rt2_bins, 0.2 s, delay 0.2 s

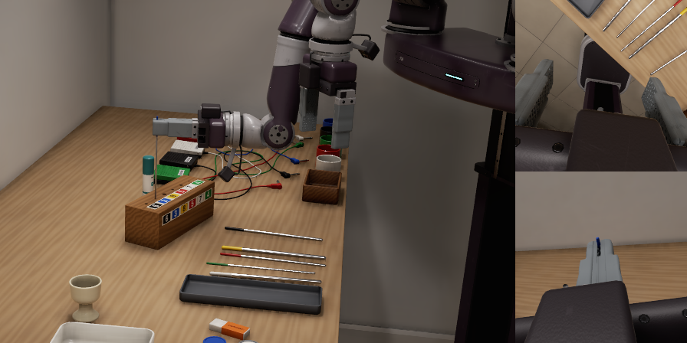R 618 -196 1021, 93 -36 1, -36 -93 0, 2. L 446 113 1085, 0 0 -100, 0 -100 0, 94. Camera 1167 1272 1467, -44 -84 -32, -89 44 6

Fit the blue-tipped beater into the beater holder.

0 128 128 120 128 128 128 255 128 128 128 128 128 128 0
